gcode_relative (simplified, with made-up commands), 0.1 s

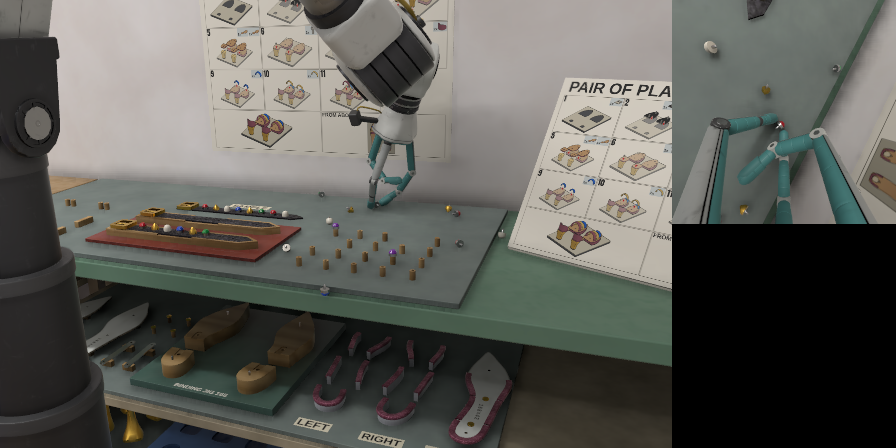R 701 -177 26, 18 33 -93, 98 0 19, 40, tips 0 -18 200, -38 -22 123, -15 9 200. Base. Camera -456 -575 361, 88 37 -30, 38 -93 -3

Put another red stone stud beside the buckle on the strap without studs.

G4 P0
